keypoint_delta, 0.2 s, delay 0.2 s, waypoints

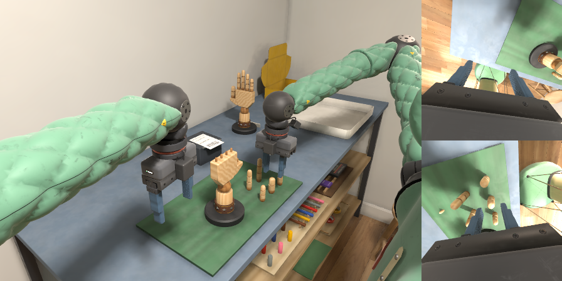R 180 513 827, -1 100 0, 77 0 -63, 40. L -85 397 520, 0 100 0, 54 0 84, 81. Camera 603, -1 44 90, 100 3 0

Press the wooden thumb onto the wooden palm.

R497538500502500500502500500 L500500500500500499500500499
